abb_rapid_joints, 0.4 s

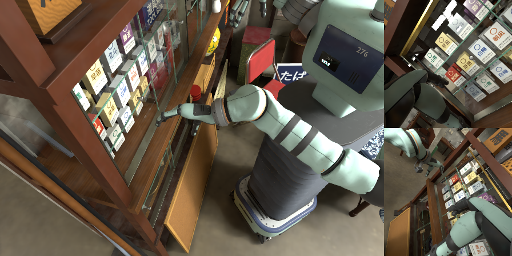R joints 103 88 -44 139 -115 121 -142, 279 -200 1394, 0 0 -100, 100 0 0, 81, tips 13 -10 103, 18 89 104, 3 90 105. L joints 76 32 -58 90 46 -60 70, 593 -54 1263, 46 -27 -85, -73 42 -53, 81, tips 13 10 103, 17 -86 105, 3 -90 105. Torso joints 415. Camera 726 304 1747, -27 -55 -79, -88 48 -4
T_ROB_R: MoveAbsJ [102.7,87.6,-43.7,139.2,-114.9,121.0,-142.2], vmax, fine, tool0;
T_ROB_R: g_MoveTo 80.6;
T_ROB_R: Set_thumb [12.6,-10.3,103.3];
T_ROB_R: Set_index [17.8,89.0,104.3];
T_ROB_R: Set_middle [3.4,89.6,105.3];
T_ROB_L: MoveAbsJ [75.9,31.5,-57.7,90.1,46.1,-59.5,70.2], vmax, fine, tool0;
T_ROB_L: g_MoveTo 80.6;
T_ROB_L: Set_thumb [12.7,10.4,103.3];
T_ROB_L: Set_index [17.4,-85.6,105.3];
T_ROB_L: Set_middle [3.4,-89.5,105.2];
Set_torso [414.8];

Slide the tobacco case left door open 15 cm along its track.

Stop;
